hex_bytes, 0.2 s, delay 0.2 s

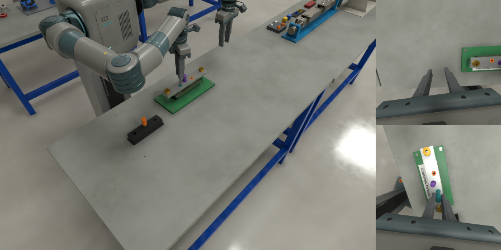R -38 700 922, 0 100 0, 41 0 -91, 18. L 181 675 1151, 0 100 0, -64 0 -77, 40. Base. Camera 843, 0 75 66, 100 0 0

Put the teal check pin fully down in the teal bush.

80680083E800800800EEC800800800800800800AF1800800800
